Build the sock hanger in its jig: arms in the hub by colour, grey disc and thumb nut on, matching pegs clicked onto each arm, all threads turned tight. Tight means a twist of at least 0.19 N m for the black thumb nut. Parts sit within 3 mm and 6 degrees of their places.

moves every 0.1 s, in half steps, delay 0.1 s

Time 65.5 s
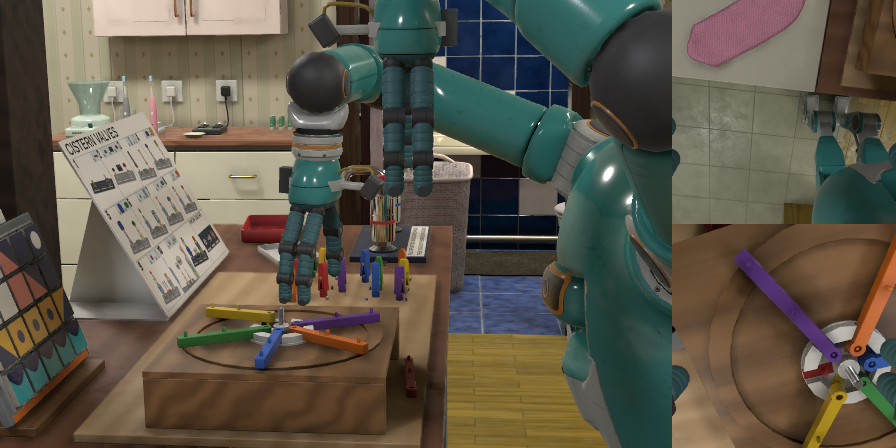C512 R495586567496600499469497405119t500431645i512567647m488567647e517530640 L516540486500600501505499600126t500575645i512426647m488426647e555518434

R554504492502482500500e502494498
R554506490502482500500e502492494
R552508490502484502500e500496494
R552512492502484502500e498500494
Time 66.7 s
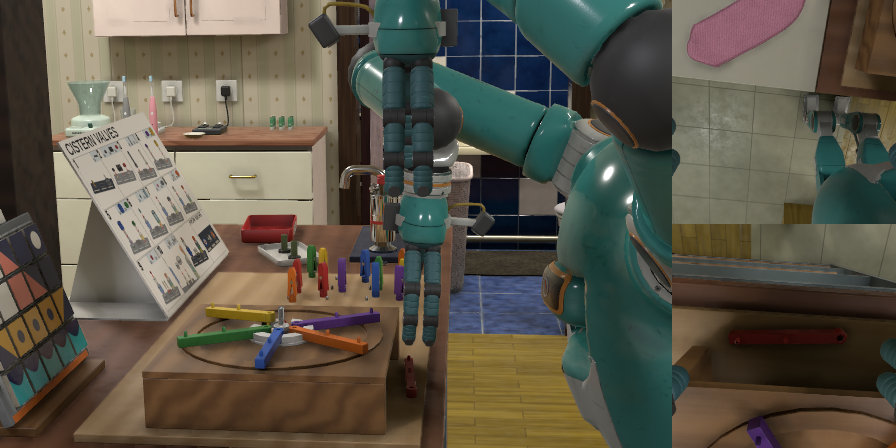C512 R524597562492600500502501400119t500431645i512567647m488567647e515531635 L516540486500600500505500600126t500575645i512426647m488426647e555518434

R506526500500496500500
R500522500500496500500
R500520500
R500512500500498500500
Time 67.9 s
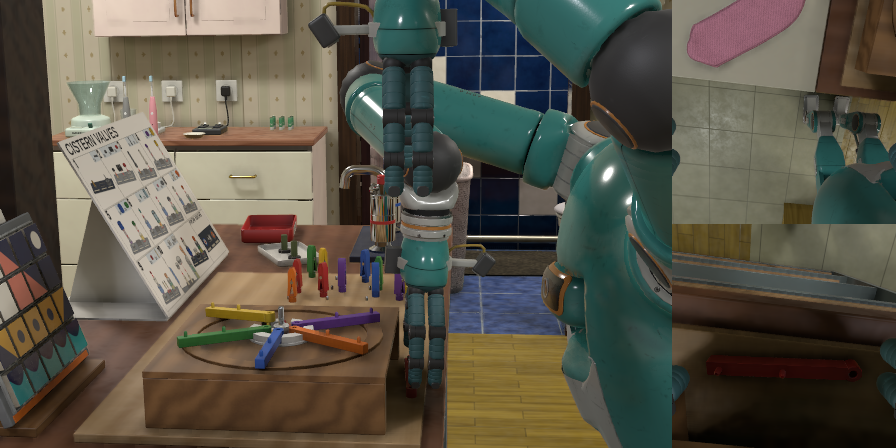C512 R524609561494600500507500400119t500431645i512567647m488567647e512538634 L516540486500600501505500600126t500575645i512426647m488426647e555518434

R500512500
R500508500
R500506500
R500504500
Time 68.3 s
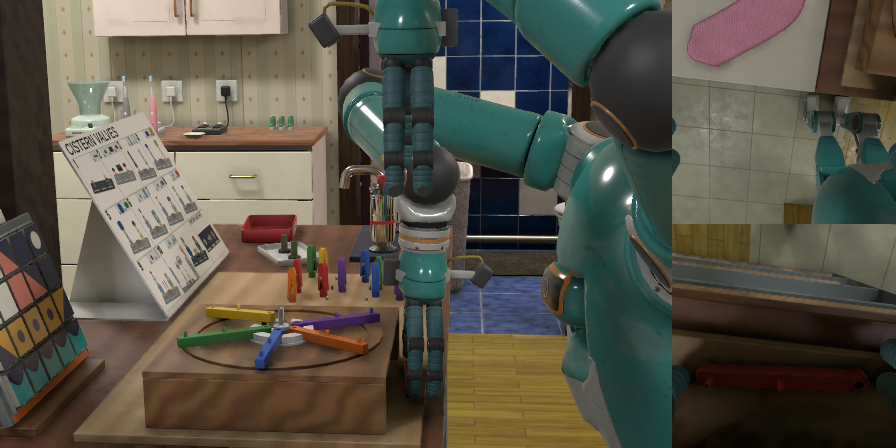C512 R524612561494600500507500400119t500431645i512567647m488567647e512540633 L516540486500600500505500600126t500575645i512426647m488426647e555518434

hold
hold
Rt500504500i500497500m500497500
Rt500509500i500493500m500493500
Rt500504501i500498500m500498500
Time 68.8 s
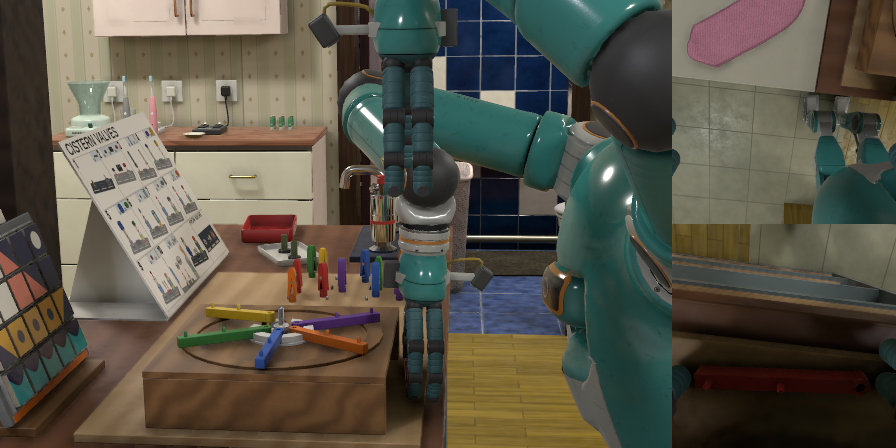C512 R524613561494600500507500400114t500434646i512565647m488565647e512540633 L516540486500600500505500600126t500575645i512426647m488426647e555518434

Rt500501500i500499500m500499500
Rt500496500i500496500m500501500
Ri500496500
hold
Rt500503500i500501500m500499500
Rt500508501i500498501m500496501
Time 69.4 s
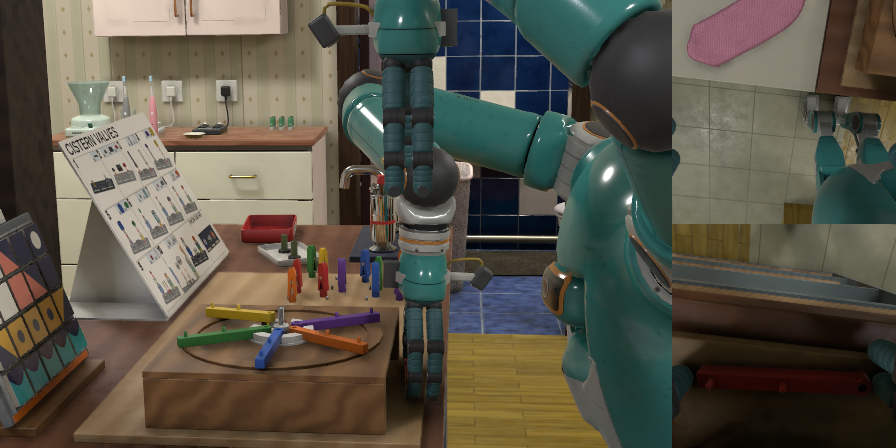C512 R524613561494600500507500400111t500434646i512559647m488564647e512540633 L516540486500600500505500600126t500575645i512426647m488426647e555518434

Rt500506500i500498500m500496500
Rt500501499m500500499
Rt500502500m500498500
Rt500506501i500497500m500494501
Rt500510502i500495501m500491502
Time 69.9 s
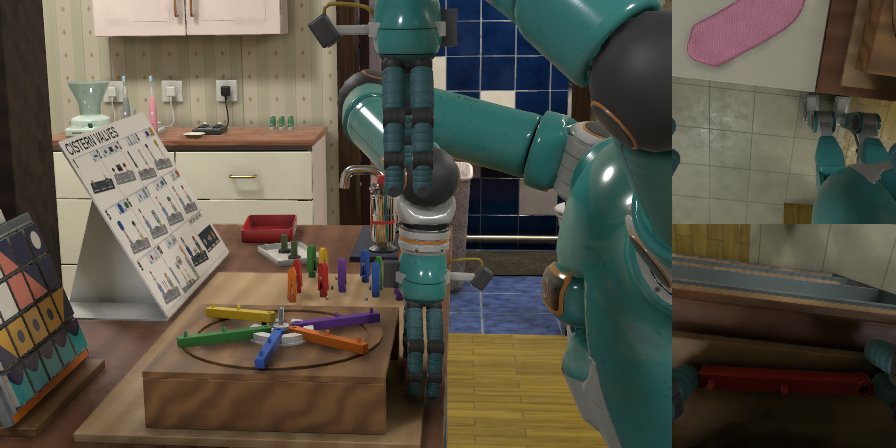C512 R523613561494600500507500400106t500438645i512557647m488563646e512540633 L516540486500600500505500600126t500575645i512426647m488426647e555518434

hold
Rt500510501i500495500m500488502e506478494
Ri500496500e512452489 Le498502500
Rm500487502e515446487
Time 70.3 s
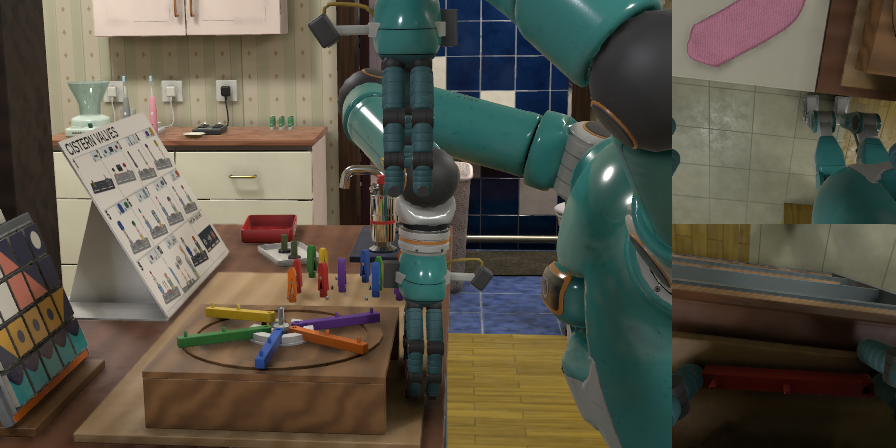C512 R523613561494600500507500400100t500441646i512552648m488564646e512538633 L516540486500600500505500600126t500575645i512426647m488426647e555518434

Rt500509500i500498500m500486502e516452489
R500490500i500498500m500485502e518452489
R500464500e516466503
R500436506t500507501i500500499m500489502
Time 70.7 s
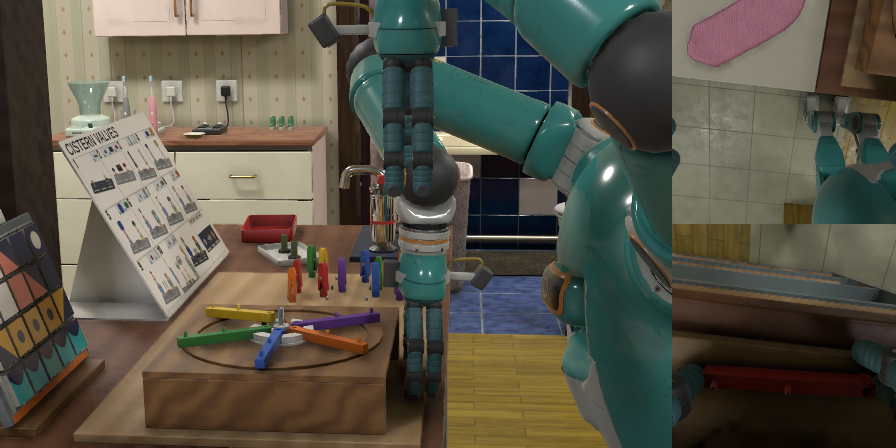C512 R524612561494600500507501400098t500442646i512549648m488564646e515527630 L516540486500600501505499600126t500575645i512426647m488426647e555518434

R501418526t500505501i500502500m500490501
R502416552t500503501i500504500m500492501
R504440586500500498500t500503500i500505500m500493501
R505468610t500503500m500494501e561500617
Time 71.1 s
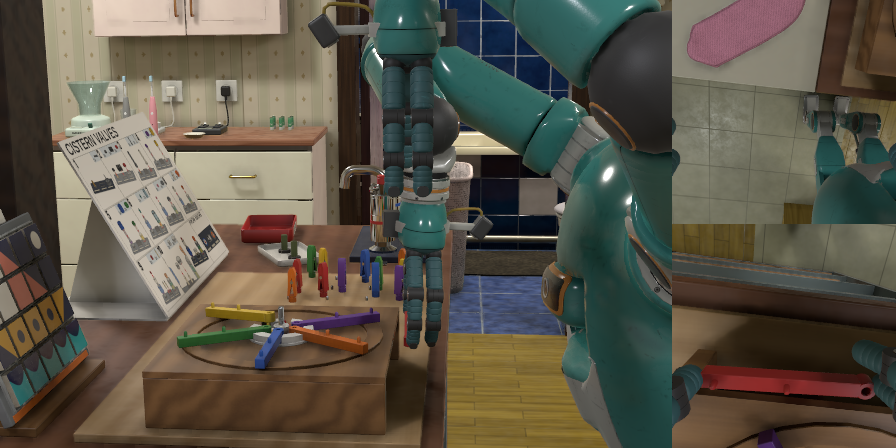C512 R524596567494600500507500400100t500440646i512551648m488563646e522520640 L516540486500600501505499600126t500575645i512426647m488426647e555518434

R503490622m500493501e571512621
R505506622t500506501i500499500m500491501e579526617
R505522620t500508501i500497500m500490501e585538608
R505530604t500510501i500496500m500489501e578540585
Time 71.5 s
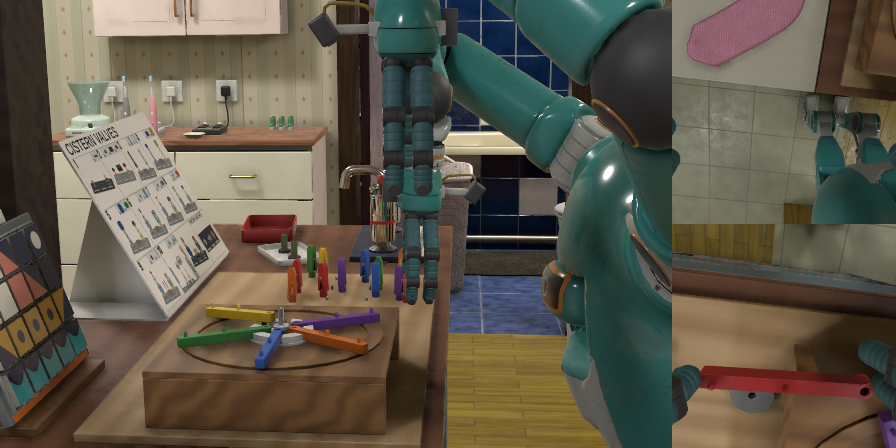C512 R525593592494600499507500400102t500439645i512554647m488562646e537523666 L516540486500600501505499600126t500575645i512426647m488426647e555518434

R503524562t500509501e548524546
R501520522t500508501i500499500m500490502e517508515
R498516504t500506501i500501500m500492502e504494500
R498516504t500504501i500503500m500493502e506482494
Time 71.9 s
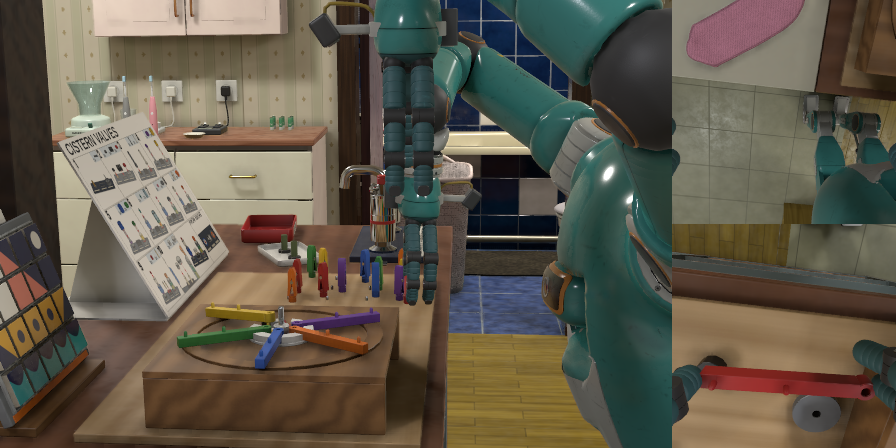C512 R525598606495600500507500400099t500440645i512550647m488563646e549529678 L516540486500600500505500600126t500575645i512426647m488426647e555518434

R500518508t500503500m500493501e510474492
R502518504500498498500i500503499e511456483
R502518500t500505500i500501499m500491501e513436469
R500516506500500500500t500506501m500492501e522424461
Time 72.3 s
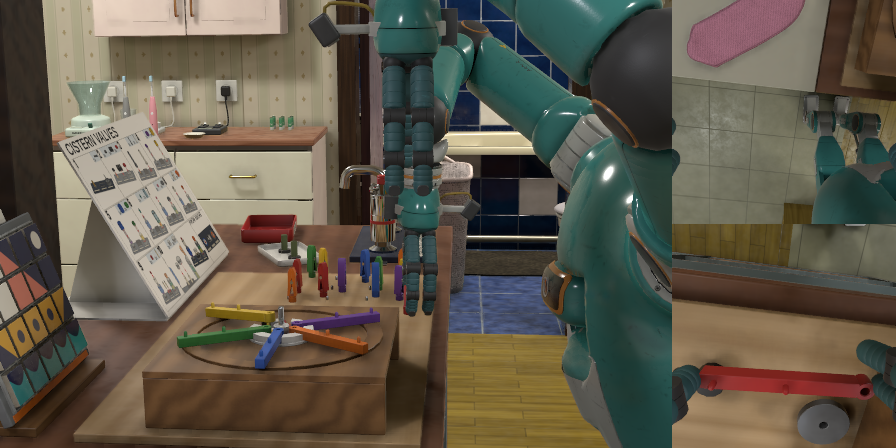C512 R525602608495600500508501400101t500439645i512553647m488562646e551523676 L516539486500600500505500600126t500575645i512426647m488426647e555518434

R499514512500502502500t500505501m500493501e523438469
R499514514t500504501i500501500m500494501e515462479
R498518510e503476480
R498534504m500495501e485476467
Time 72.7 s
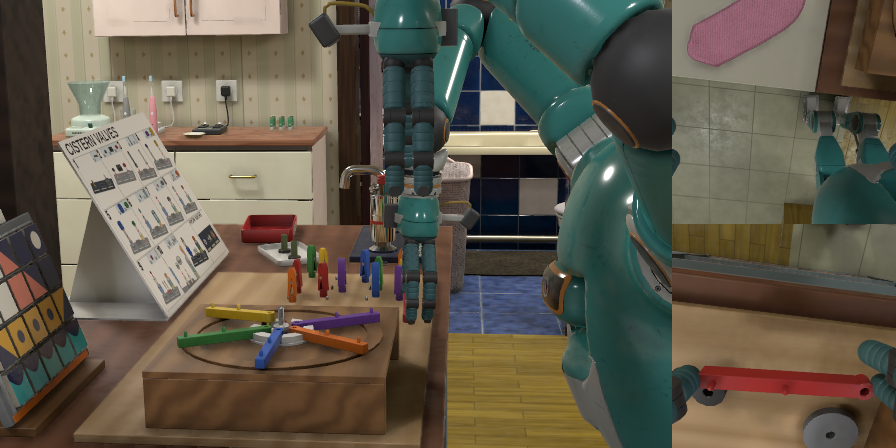C512 R525605609494600500507501400102t500439645i512553646m488562646e554510669 L516539486500600501505499600126t500575645i512426647m488426647e555518434

R498544500m500494501e472476457
R498532500500500498500m500493501e479484469
R500512500t500506501i500499501m500492502e491496488
hold
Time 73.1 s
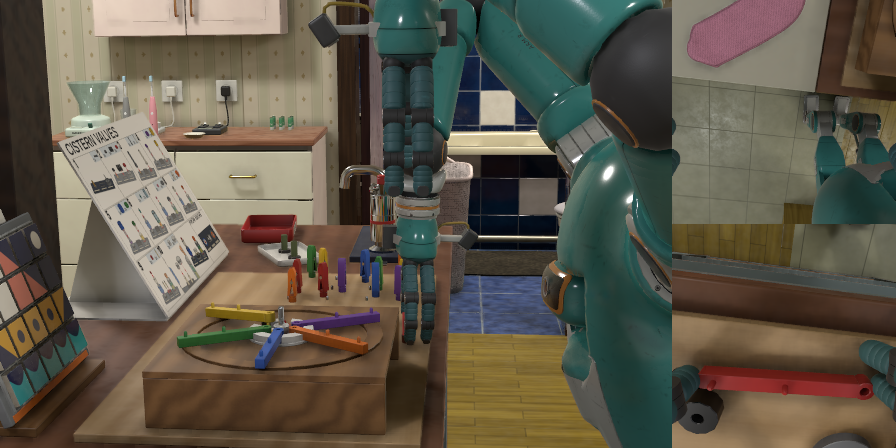C512 R525613610495600500507501400102t500439645i512554647m488562646e550506662 L516540486500600500505500600126t500575645i512426647m488426647e555518434

Rt500507501i500498501
R500500500t500509501i500496500m500489501
Rt500512501i500495500m500487501
Rt500505501i500498500m500493501
R500498500t500499500i500502500m500500501
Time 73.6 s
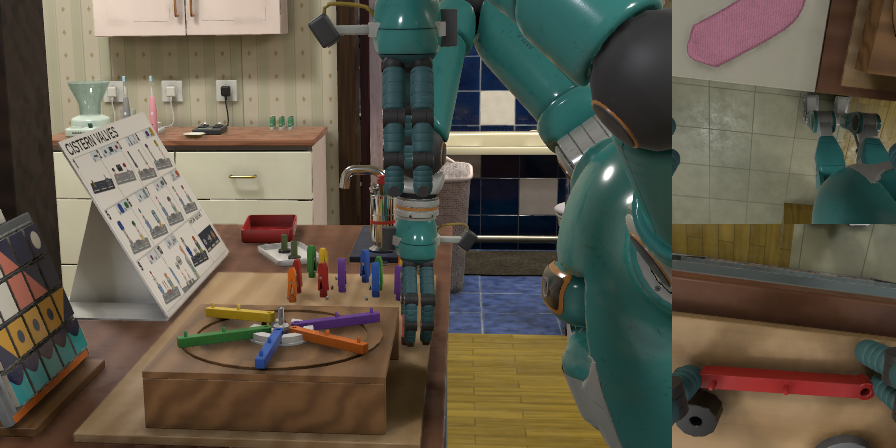C512 R525613610496600500507500400099t500441645i512550647m488563646e550506662 L516540486500600501505500600126t500575645i512426647m488426647e555518434

Rt500497500i500505500m500501500
Rt500497500i500506500m500502500
R500496500t500496500i500506500m500503500
R500492500t500494500i500511500m500506500
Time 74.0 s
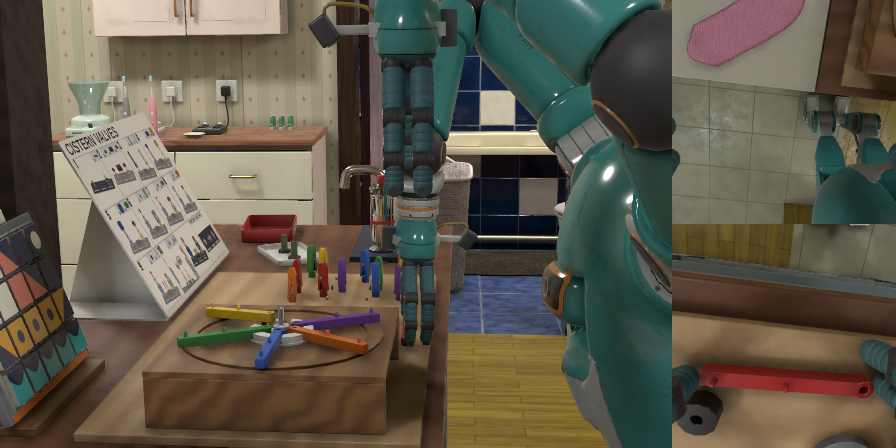C512 R525612610496600500507500400106t500437645i512555647m488565646e550506662 L516540486500600501505500600126t500575645i512426647m488426647e555518434

R502484500m500503501e513508517
R502474500i500507499m500499500e517516529
R502474502e515516527
Ri500502499m500498500e509506514
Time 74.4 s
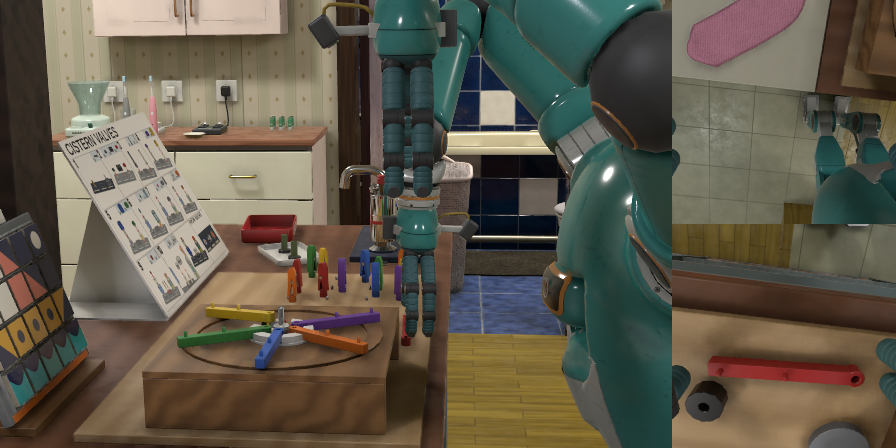C512 R525608610495600500507500400117t500432645i512565647m488568647e553508666 L516540486500600501505499600126t500575645i512426647m488426647e555518434

hold
hold
hold
hold
R500500500500510502500t500505500i500495500m500495500
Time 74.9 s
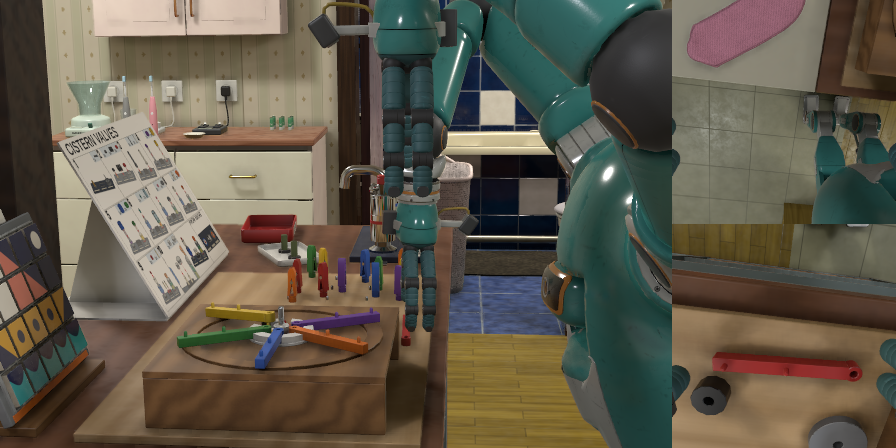C512 R525607610495600500507500400118t500432645i512566646m488567646e554508667 L516540486500600501505499600126t500575645i512426647m488426647e555518434

R500498498500520500500t500512500i500488500m500488500
R502498498500524500500t500512500i500488500m500488500
R500498500500526500500t500508500i500488500m500488500e498512510
R500500500498530500500t500505500i500488500m500488500e497522516
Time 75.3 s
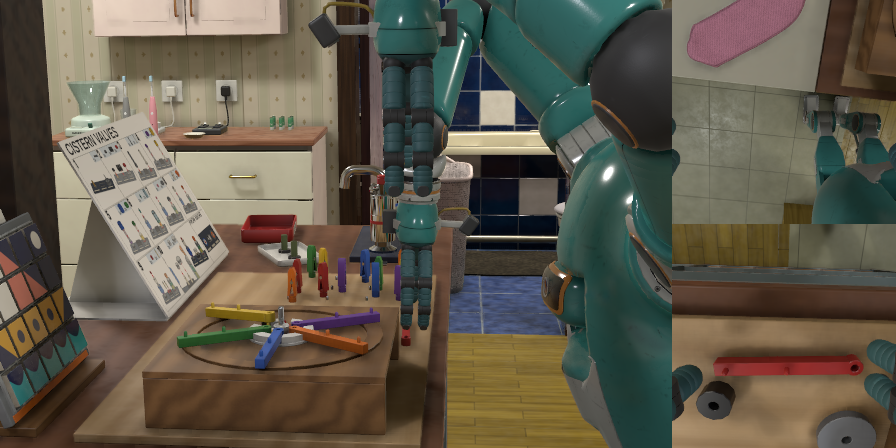C512 R525607610495600501495500400098t500442646i512557647m488557647e554508667 L516540486500600501505500600126t500575645i512426647m488426647e555518434

R498500500498534498500t500504500i500488500m500488500e495522516
R498498500498536500500t500506500i500488500m500488500e495522516
R498498500500538500500t500508500i500488500m500488500e493526518
R498498500500540500500t500509500i500488500m500488500e493528516
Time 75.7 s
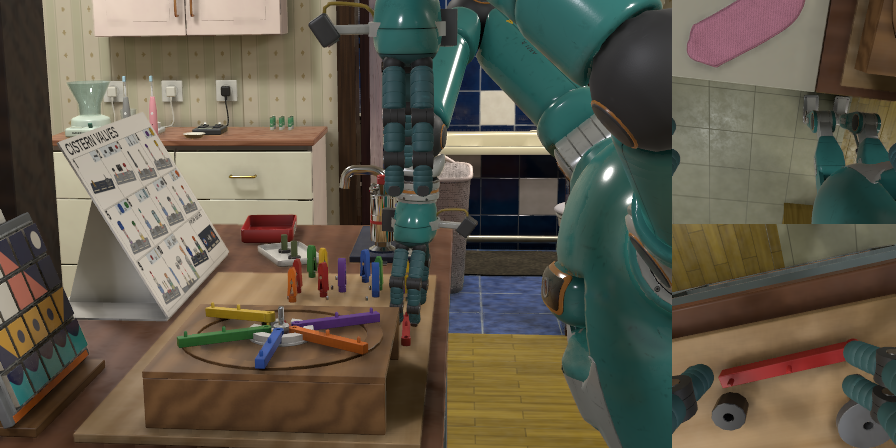C512 R525607610496600500471499404078t500448646i512543647m488543646e553512670 L516539486500600500505500600126t500575645i512426647m488426647e555518434

R498498498498540498500t500509500i500488500m500488500e493530516
R498496498498540500500t500509500i500495500m500495500e495528516
R498498500498540500500t500511500i500495500m500495500e495528514
R498500500498540500500t500512500m500496500e495526514
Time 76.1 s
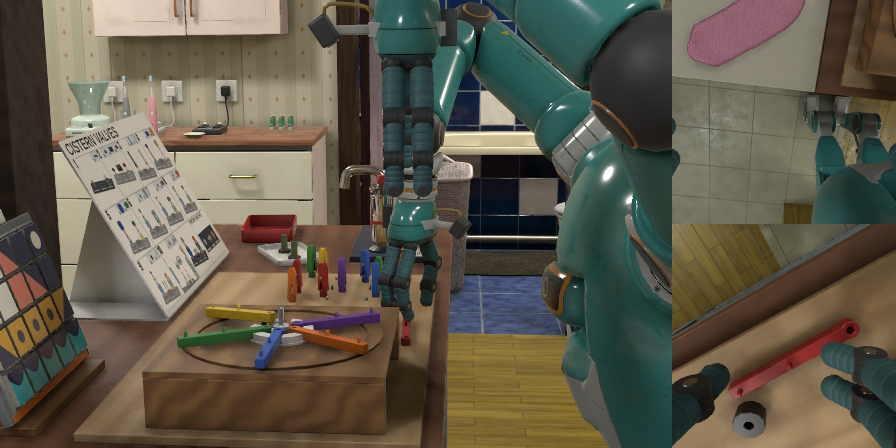C512 R524606609496600501444498417055t500459646i512530647m488530647e551519674 L516540486500600501505499600126t500575645i512426647m488426647e555518434

R498498500498540500500t500501500i500499500m500499500
R498498498498540500500t500503499i500495499m500495499
R500498498498538500500t500504500i500499500m500499500
R500498498498538500500t500504500i500499500m500499500
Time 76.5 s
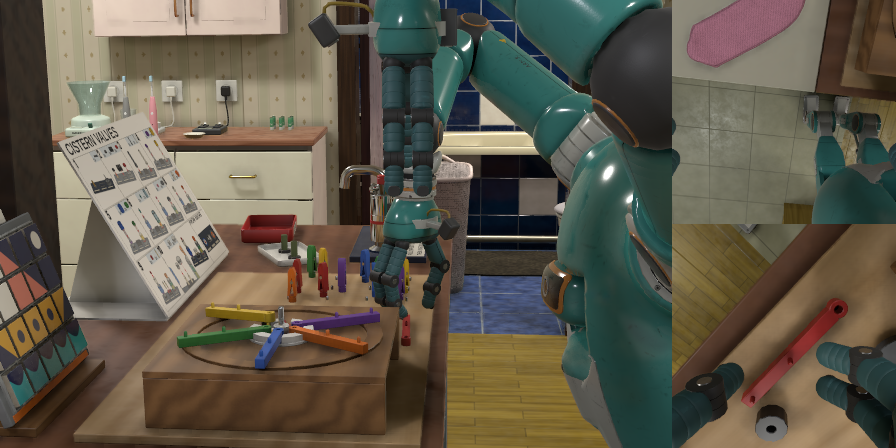C512 R524606609496600500422497437044t500466646i512527646m488527646e551522676 L516540486500600500505500600126t500575645i512426647m488426647e555518434

R498498500498540500500t500507499i500496499m500496499
R498498500500540502500t500501500i500499500m500499500e498508504
R498498498500538502500t500504499i500497500m500497500
R498498498498538500500t500500501i500502501m500502501
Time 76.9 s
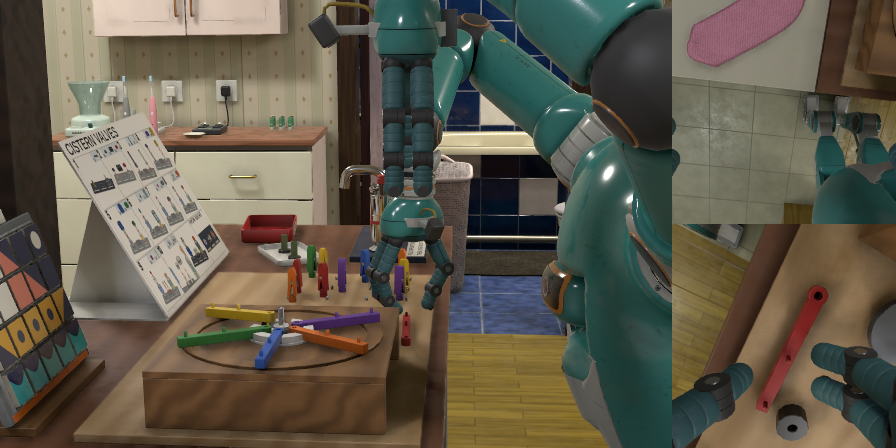C512 R524605609496600500407496463035t500472645i512524646m488524646e551522676 L516540486500600500505500600126t500575645i512426647m488426647e555518434

R498498498498536500500
R500498500498530502500
R500498500500524502500
R498500498500522500500i500501500m500501500
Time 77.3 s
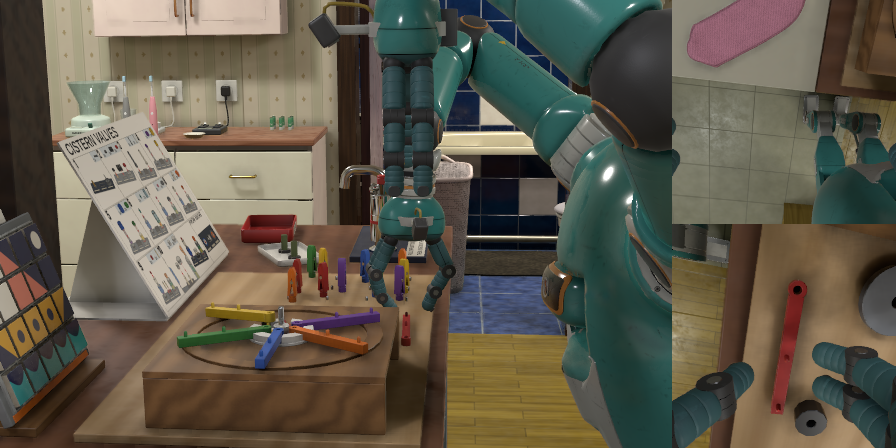C512 R523605609495600500401495488036t500472646i512526647m488525647e551523676 L516540486500600501505499600126t500575645i512426647m488426647e555518434

R498500498500520500500
R500500500500512500500
hold
hold
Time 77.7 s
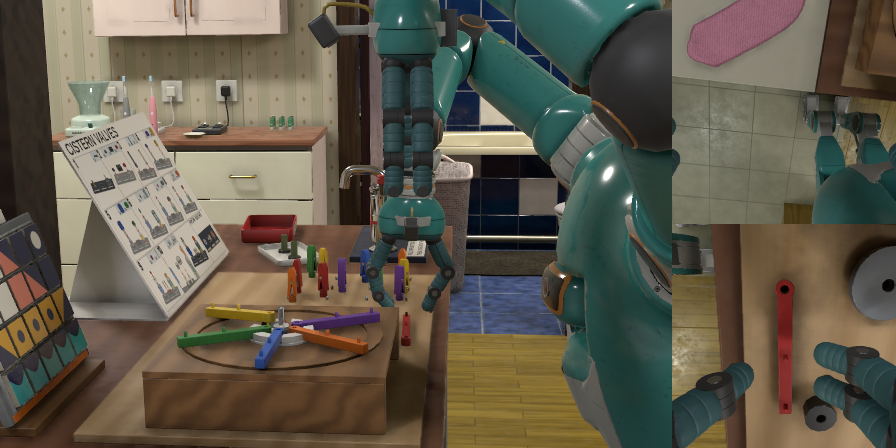C512 R523605609495600500400495502037t500472646i512526647m488526647e550522675 L516540486500600500505500600126t500575645i512426647m488426647e555518434

R498510498500502500500t500505500i500495500m500495500
R496522498500504500500t500506500
R494528498500506500500t500506500i500495500m500495500
R496528498t500506500i500495500m500495500
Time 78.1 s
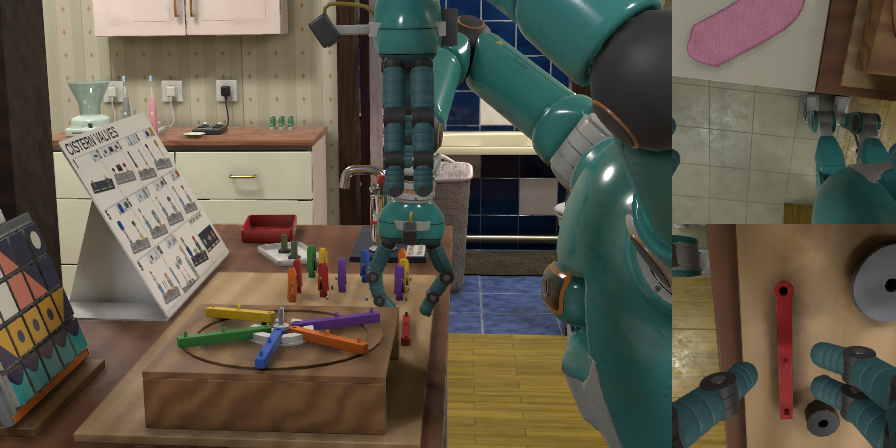C512 R523607609495600501400495503030t500476646i512523647m488523647e549523675 L516540486500600500505500600126t500575645i512426647m488426647e555518434

R498524498t500506500i500495500m500495500
R500518498t500506500i500495500m500495500
R500510500t500506500i500494500m500495500
R500504500t500506500i500494500m500495500
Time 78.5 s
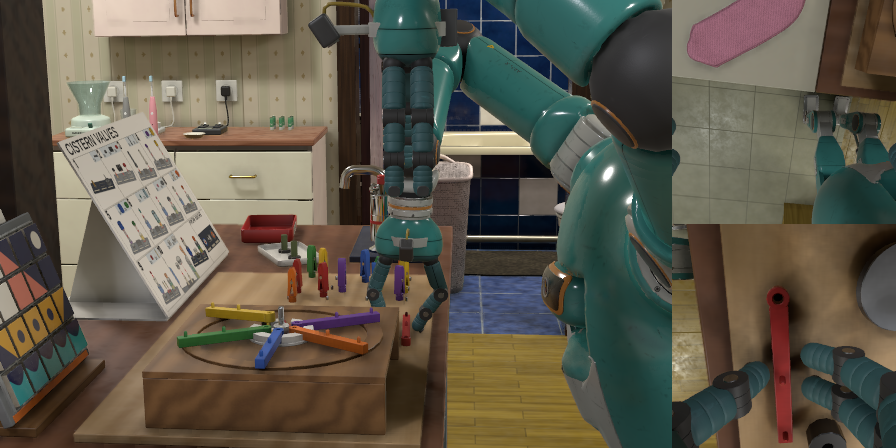C512 R522612608495600501400495505018t500483646i512518647m488518647e546524674 L516540486500600500505500600126t500575645i512426647m488426647e555518434

R500502500t500506500i500494500m500494500
R498502500500502502500t500506500i500494500m500494500
Rt500502499i500499500m500497500
R496502500t500507497i500496498m500496498
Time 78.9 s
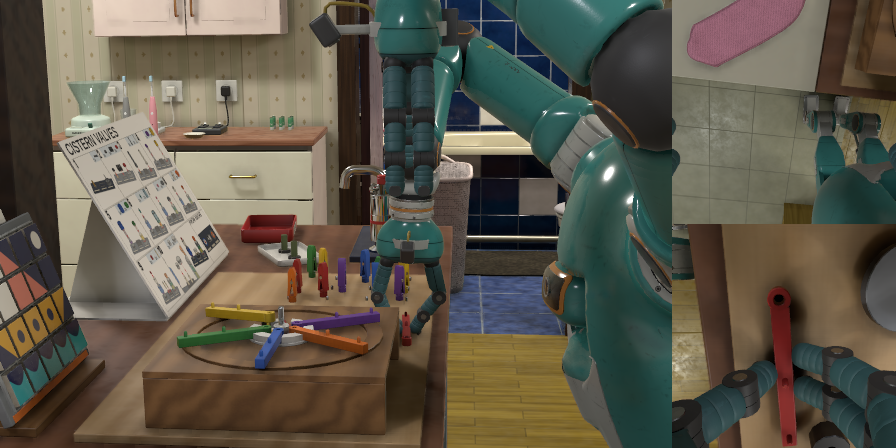C512 R523612608495600501400495506008t500487647i512512647m488513647e546525674 L516539486500600501505500600126t500575645i512426647m488426647e555518434

R496496500t500512494i500493496m500493496
R498488500t500515492i500490495m500490495
R500472500t500514494i500490496
R500462500
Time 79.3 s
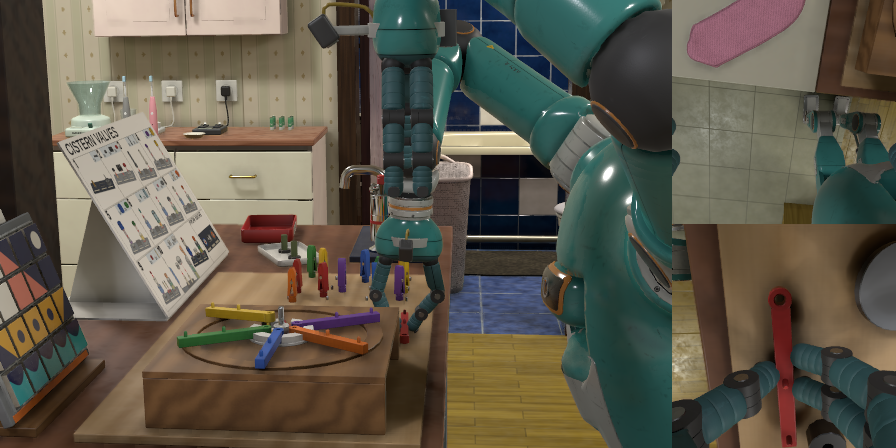C512 R522611608494600501400494506006t500489645i512512646m488512646e546524674 L516540486500600500505500600126t500575645i512426647m488426647e555518434

R500462500
R500466500
R500480500
hold
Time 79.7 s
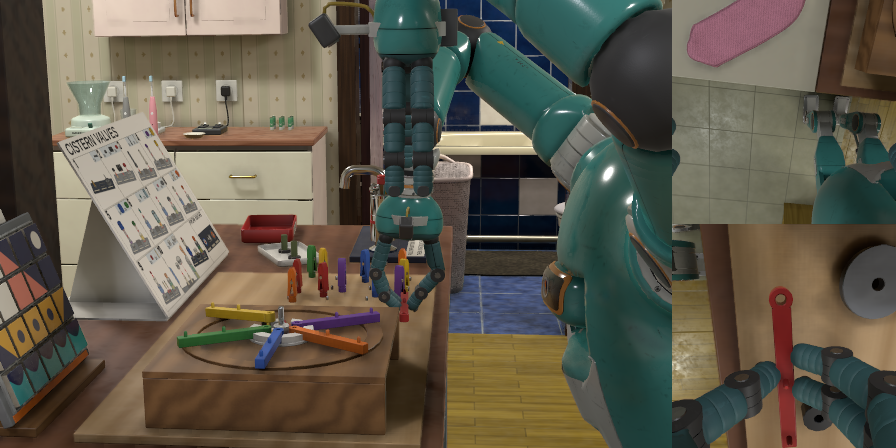C512 R522604608494600501400494506006t500489646i512512647m488512646e550522675 L516540486500600501505499600126t500575645i512426647m488426647e555518434

hold
hold
R492480492e500486492
R481458481e495474482
R458450462500502500500e472476465
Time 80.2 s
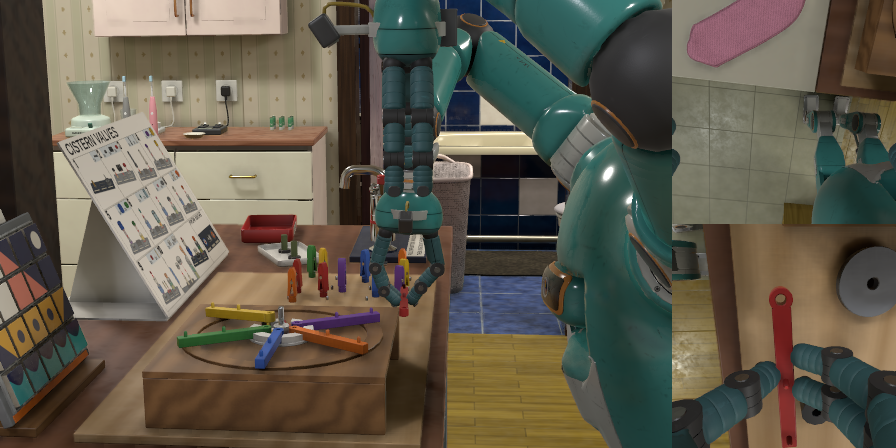C512 R521601608494600501400494506006t500489646i512512647m488512646e550521675 L516540486500600500505500600126t500575645i512426647m488426647e555518434

R440454445e450484450
R427462431498502498500
R423470427498504500500
R419480425
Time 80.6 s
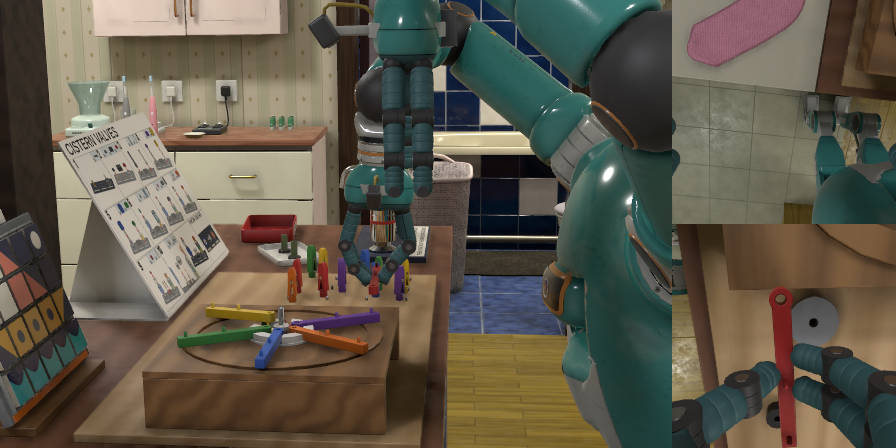C512 R510591597495600500400495507006t500489646i512512647m488512646e541517664 L516540486500600500505500600126t500575645i512426647m488426647e555518434

R419488425500504502500
R423496429e448498418
R429504435e457504426
R448514452498502502500e468510445
